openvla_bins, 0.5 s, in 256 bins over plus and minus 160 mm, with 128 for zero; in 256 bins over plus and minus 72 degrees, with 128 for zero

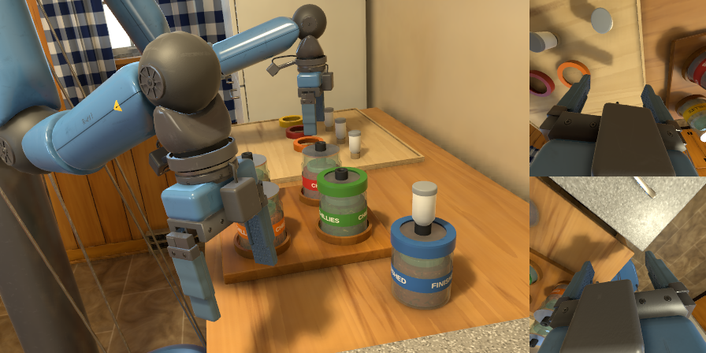R -30 111 475, 22 93 31, -57 38 -73, 94. L 117 -126 1025, 10 91 40, -28 41 -87, 94. Base. Camera 410, -10 -91 -39

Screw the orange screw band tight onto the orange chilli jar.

128 128 128 128 128 128 255 128 118 200 121 62 99 255 128 128 128
